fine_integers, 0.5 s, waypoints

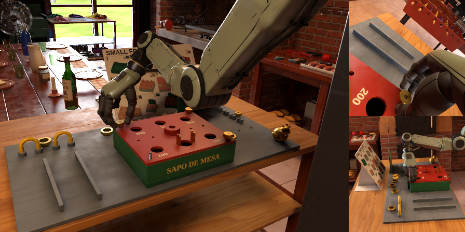R 631 207 111, 0 0 -100, -26 96 0, 29, tips 19 32 149, 31 80 150, 8 80 150, -13 49 80. Base. Camera -285 308 522, 88 -27 -39, -28 -96 3
63093,20724,11086,4186,-31131,39,2908,1914,3202,14909,3071,8029,14971,771,8011,15010,-1336,4857,7958,0,0,0

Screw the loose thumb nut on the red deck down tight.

63127,20794,10981,3236,-31238,44,713,1928,3490,14840,3076,6963,14960,771,7575,14932,-1336,4856,7968,-4,-1,1
